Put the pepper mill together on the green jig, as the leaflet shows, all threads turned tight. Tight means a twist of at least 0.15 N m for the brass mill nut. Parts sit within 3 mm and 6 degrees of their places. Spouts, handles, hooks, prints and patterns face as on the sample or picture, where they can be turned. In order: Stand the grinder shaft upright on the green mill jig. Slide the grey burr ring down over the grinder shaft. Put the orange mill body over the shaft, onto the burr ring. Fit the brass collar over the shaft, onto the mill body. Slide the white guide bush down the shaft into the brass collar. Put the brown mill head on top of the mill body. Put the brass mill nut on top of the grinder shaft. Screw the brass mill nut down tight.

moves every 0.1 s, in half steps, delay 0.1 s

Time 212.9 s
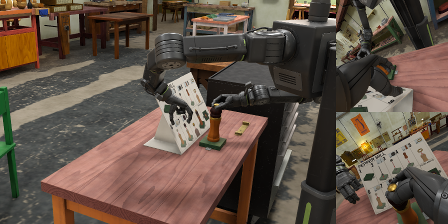C520 R553630629424538447442500582001t513528603i515547603m505537558r492534553l482533548e673613649 L516636598512599497403511480049t512492605i520430605m505429605r492466556l482467551e502555538

Rt503527487i503477488m500500498r500500498l500500498
Rt503528486i504477487m500500498r500500498l500500498
Rm500500498r500500498
Rt504531484i505475485m500500498r500500498l500500498
Rt505534480i506472482m500500498r500501498l500501498
Rt505535479i506472481m500501498
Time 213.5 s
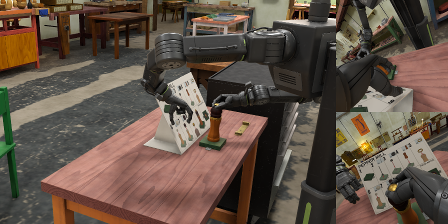C520 R553630629424538447442500582000t514529603i515544603m505537554r492535550l482534545e673613649 L516636598512599497403511480049t512492605i520430605m505429605r492466556l482467551e502555538

Rr500501498
Ri506474482
hold
R504498498498508500500
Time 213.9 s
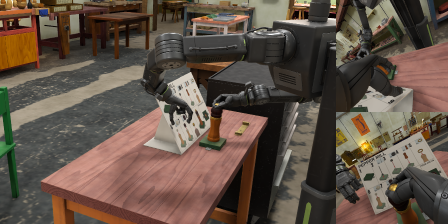C520 R553630629425538447442499582000t514530602i515542602m505539552r492537548l482535543e673613650 L516636598512599497403511480049t512492605i520430605m505429605r492466556l482467551e502555538

R506498495498524500500e503528455
R506498495498538500500
R508500495498548502500
R508500495498552502500i505476484
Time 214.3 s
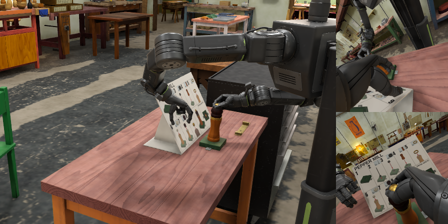C520 R553630629419539456452499588000t514530602i515541602m505539552r491537548l482535543e674616645 L516636598512599497403511480049t512492605i520430605m505429605r492466556l482467551e502555538

R508500495498554502500e490548388
R508500497498554500500e482540389
R506500495496554502500e474534392
R506500497496546502500
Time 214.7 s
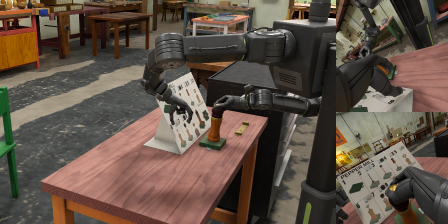C520 R554630629410539480478499597000t516530602i515540601m505540552r492537548l482535543e672623628 L516636598512599497403511480049t512492605i520430605m505429605r492466556l482467551e502555538

hold
hold
hold
Ri505478485
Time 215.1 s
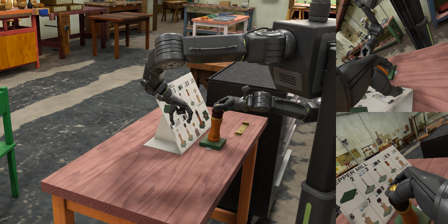C520 R554630629408538494493499600000t516530602i515540601m505540552r492536547l482535543e670626618 L516636598512599497403511480049t512492605i520430605m505429605r492466556l482467551e502555538

hold
R504500498500504500500
R504500496500518500500
R506500495498532500500
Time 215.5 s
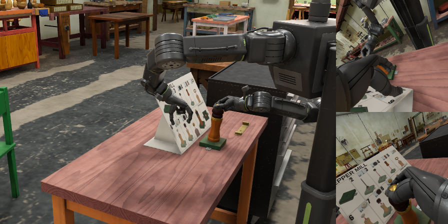C520 R554630629408538495494499600000t516530602i515540601m505540552r492536547l482535543e669627617 L516636598512599497403511480049t512492605i520430605m505429605r492466556l482467551e502555538

R505500493498544502500
R505500491498550502500
R505500491500554502500i505479486
R503502492498552502500e441494440
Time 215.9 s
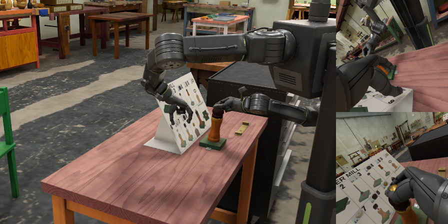C520 R554629629409538515516499599000t516530602i515540601m505540552r491537548l482535543e665628607 L516636598512599497403511480049t512492605i520430605m505429605r492466556l482467551e502555538

R503502494498538502500e454494467
R504500496498524502500
hold
hold
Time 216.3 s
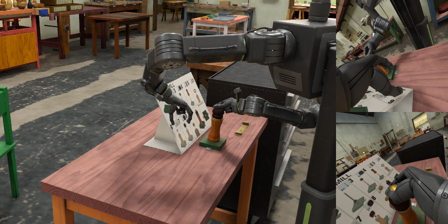C520 R555629629413538532535499594000t515531602i515540601m505540552r492537548l482535543e658627600 L516636598512599497403511480049t512492605i520430605m505429605r492466556l482467551e502555538

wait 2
Rt500519492i502489494
R502500500t501500500i500499500m500500501
Rt500499500i500501500
Rt500499500
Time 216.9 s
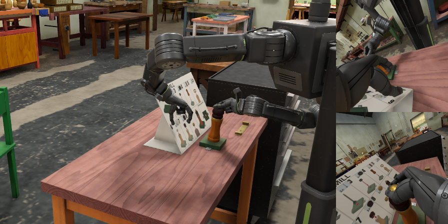C520 R555629629414538533536500593000t515530602i515541602m505540552r492536547l482535543e657627599 L516636598512599497403511480049t512492605i520430605m505429605r492466556l482467551e502555538

Rt500499499i500501499
R504500500t500498500i500503500r500500501
Rt498490501i498514502m500498504r500498502l500500502
Rt497488502i497519503m500497507r500498503l500499503
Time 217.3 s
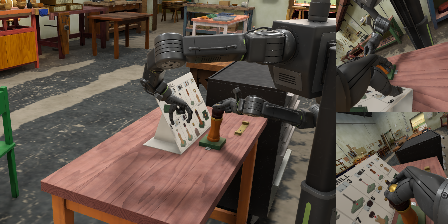C520 R554630629414538534536500593003t516527602i515544602m505540552r492536547l482535543e657627599 L516636598512599497403511480049t512492605i520430605m505429605r492466556l482467551e502555538

Ri498516502m500498508r500497504l500498505
Rt498496501i499507501m500500504r500499505l500499503
Rt499500500m500500502l500500503
Rm500500502r500501503
